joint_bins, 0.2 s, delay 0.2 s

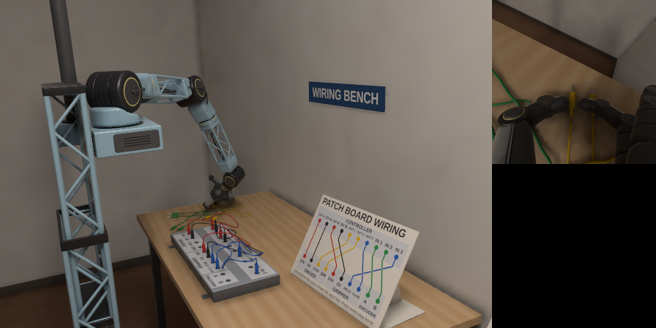R joints -46 90 -16 74 -74 -55 105, 562 584 15, -19 71 -68, 91 38 14, 16, tips 0 -21 158, 30 122 159, 0 19 160, -30 124 157. Torso joints 826. Base. Camera -149 -1488 765, 39 89 -24, 91 -41 -5

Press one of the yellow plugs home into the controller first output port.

128 131 127 124 129 128 129 27 128 128 128 128 128 128 128 128 128 128 128 128 128 128 128 128
